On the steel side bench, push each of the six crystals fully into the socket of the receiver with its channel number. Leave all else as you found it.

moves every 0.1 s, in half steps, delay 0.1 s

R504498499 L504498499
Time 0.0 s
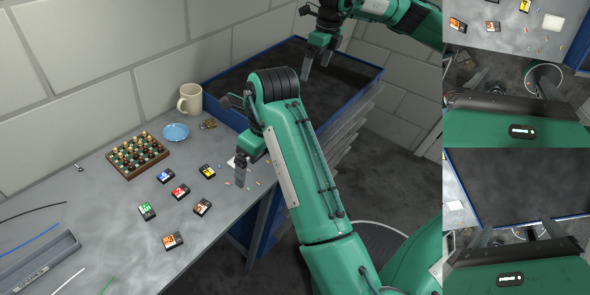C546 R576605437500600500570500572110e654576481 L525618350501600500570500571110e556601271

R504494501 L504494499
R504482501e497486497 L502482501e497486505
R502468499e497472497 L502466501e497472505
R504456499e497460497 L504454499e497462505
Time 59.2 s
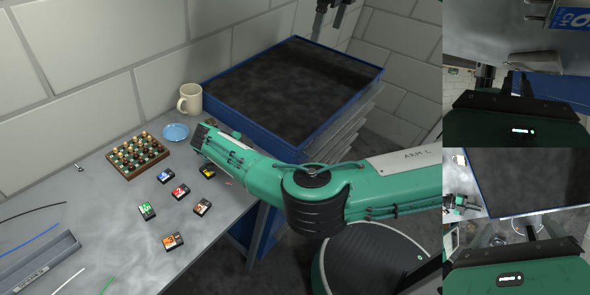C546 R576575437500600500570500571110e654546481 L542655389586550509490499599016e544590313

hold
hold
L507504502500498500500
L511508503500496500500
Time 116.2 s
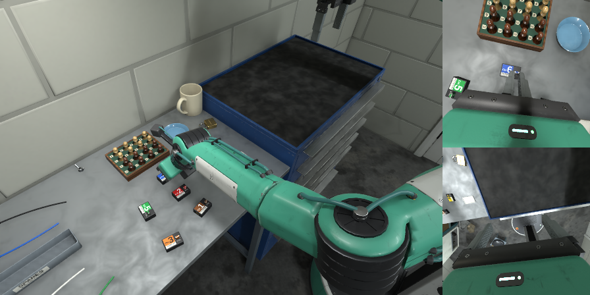C546 R576575437500600500570500571110e655546481 L469654376464587534567499574009e548578289

hold
L504504499498508499500
L504504499495514497500
L504506499493514496500
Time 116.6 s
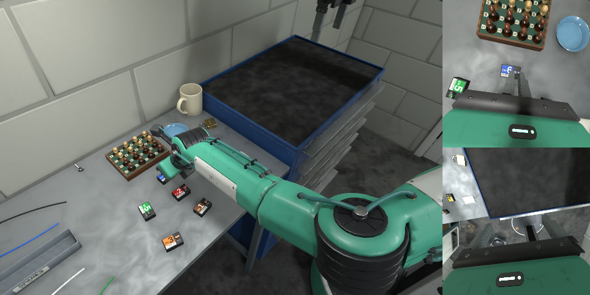C546 R576575437500600500570500571110e654546481 L469654376466587535571499571009e547578290

L503504497492512494500
L503504497486504487500
L504504499481496482500
L506504498476494479500e481494561
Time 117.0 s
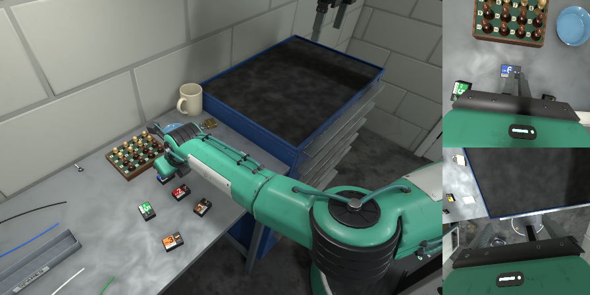C546 R576575437500600500570500571110e655546481 L469654375473592530573499568010e546578292

L506504498476498477500
L506504498473500476500
L506506498473500476500
L506508498473500476500
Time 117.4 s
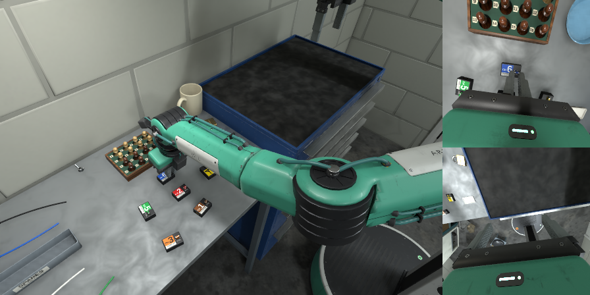C546 R576575437500600500570500571110e654546481 L469654375489599513572499569009e543577304

L506508498476500479500
L506508498486500487500
hold
hold
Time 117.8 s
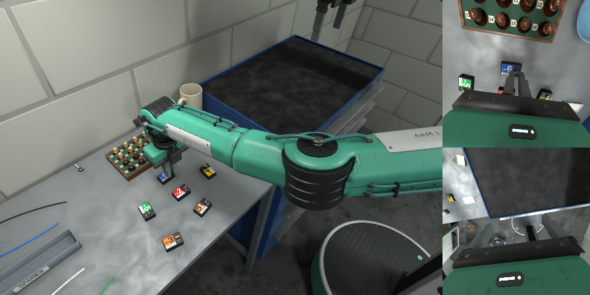C546 R576575437500600500570500572110e654546481 L469654375501600501572499569010e541578318

L506504498498500501540
L506500498498500499540
L504484499499500498536
L504470499500500500500
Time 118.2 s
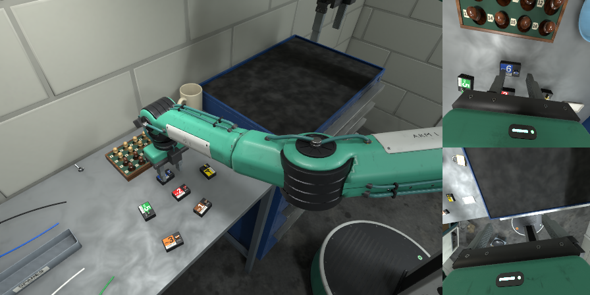C546 R575575437500600500570500571110e654546481 L470655375502600500572499569051e541578318

L514452496
L525434493
L544406487501500502500e501456448
L561386482
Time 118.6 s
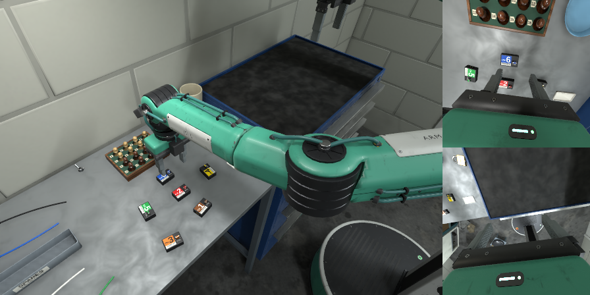C546 R575575437500600500570500571110e655546481 L473644374501600500572499569060e541574313

L565392479
L558414483500500500500
L541450489
L523480494500500500500
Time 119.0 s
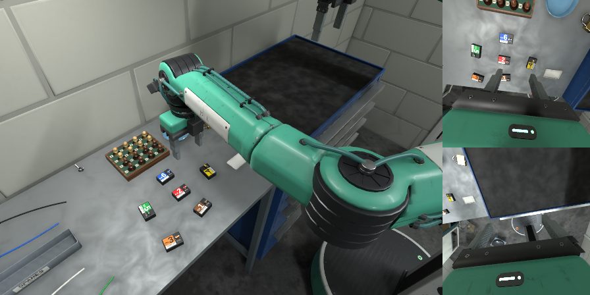C546 R576575437500600500570500571110e655546481 L485623370499600500572500569060e544565298

hold
hold
L504496501
hold
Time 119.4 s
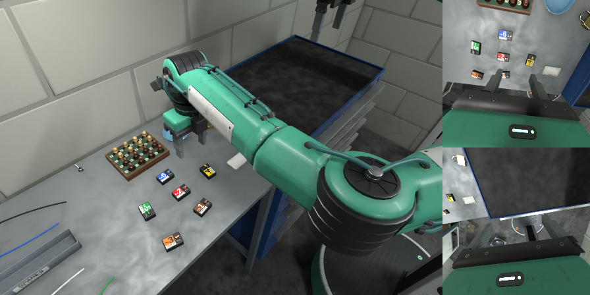C546 R575575437500600500570500571110e654546481 L486622370499600500572500569060e545565296

hold
hold
hold
hold
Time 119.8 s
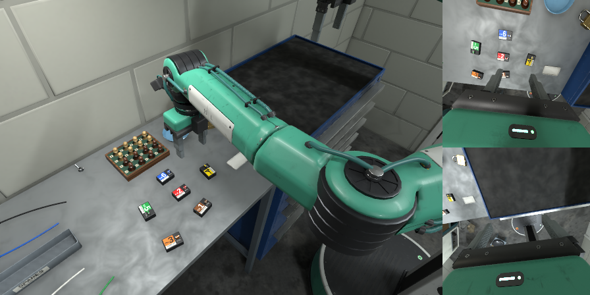C546 R576575437500600500570500571110e654546481 L487622370500600500572500569060e544565296

hold
hold
hold
hold
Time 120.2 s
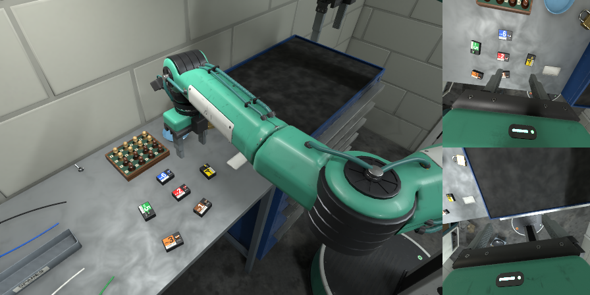C546 R576575437500600500570500571110e654546481 L486622370500600500572500569060e544565296

done
